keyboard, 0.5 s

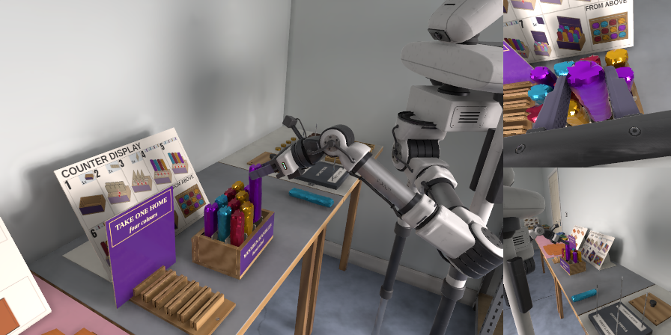R 30 385 848, -76 54 38, 44 0 90, 39. Base. Camera 633, 1 40 91, 100 -3 0

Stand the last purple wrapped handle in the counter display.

> a7 f11 w4 x3
